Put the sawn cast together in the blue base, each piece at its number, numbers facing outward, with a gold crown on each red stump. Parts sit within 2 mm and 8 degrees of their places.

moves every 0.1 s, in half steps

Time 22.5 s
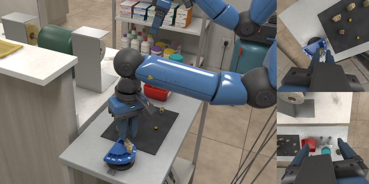C532 R521603527476597507525500597094e602588505 L497641412500600501590500544022e575589397

L486504573498568500505
L480512593500584500500
L480520595500586500500
L483524585500578500500
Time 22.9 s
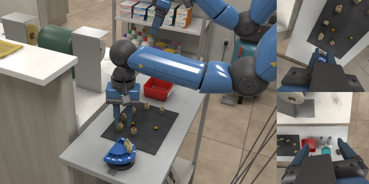C532 R521603528476597507525500597094e602588505 L493643430500600500599500486027e569585405

L489524559500556500500
L495520532502530502500
L499512512502514502500
hold
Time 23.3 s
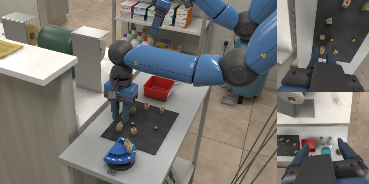C532 R521603528476597507525500597094e602588505 L491648439500600500591500458027e565582409

L500500500
hold
hold
L500502500
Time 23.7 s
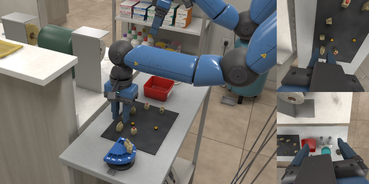C532 R521603528476597507525500597094e602588505 L491648439500600500591500458027e565582409

L500508500
L500514500
L500520500
L500522500
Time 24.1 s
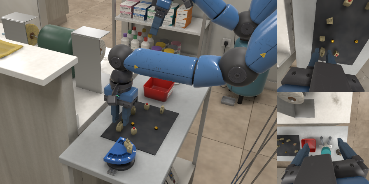C532 R521603527476597507525500597094e602588505 L491652439500600500591500458027e565582409

L500522500
L500518500
L500512500
hold
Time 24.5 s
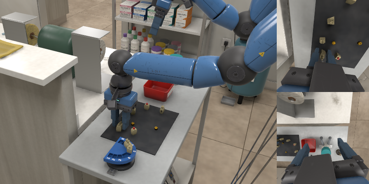C532 R521603528476597507525500597094e602588505 L491655439500600500591500458027e564581410

hold
L502500500500500498483
hold
L500500500500500500500
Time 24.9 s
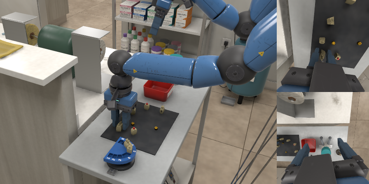C532 R521603528476597507525500597094e602588505 L491655439500600500591500458020e564581410

hold
hold
hold
L500498500500500500493
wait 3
L500488498500498500500
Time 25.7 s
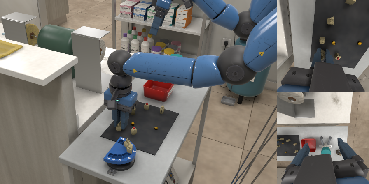C532 R521603528476597507525500597094e602588505 L491655439500600500591500458016e564581410

L502474494500492500500
L503460484500474500500
L502448472500452500500
L503442460500426500500
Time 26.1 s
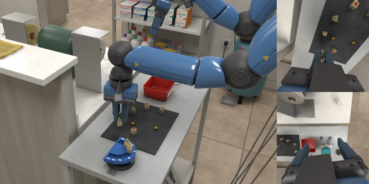C532 R521603528476597507525500597094e602588505 L491645435500600500599500485016e566583407

L506448448500406500500
L507462442500394498500
L505478440500390498500
L505490442500390500500
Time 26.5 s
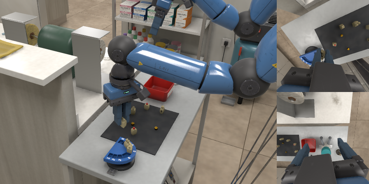C532 R521603527476597507525500597094e602588505 L493638422500600501579500561016e569585402

L507498442498390500500
L505500440498390498500
L505500440500390498500
L507500440500392500500
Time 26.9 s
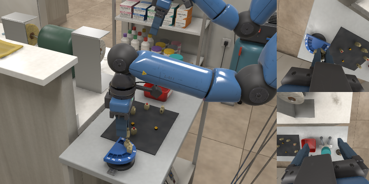C532 R521603528476597507525500597094e602588505 L494638409500600500507500600016e572587397

L507498444500396500500
L504500450500408500500
L503500460500426500500
L502504476498452500500
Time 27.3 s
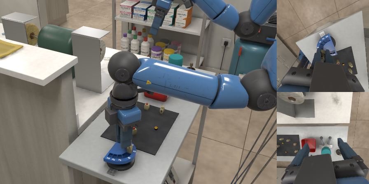C532 R521603527476597507525500597094e602588505 L495638399500600501447500585016e574588394

L501508488498476500500
L500518496
L500524500
L502524502500500500500
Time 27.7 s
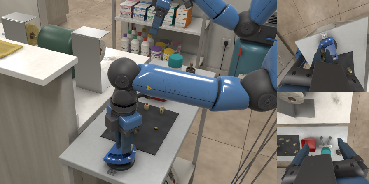C532 R521603528476597507525500597094e602588505 L495642398500600500441500581016e574588393

L502518500
L500510500
L500502500
hold
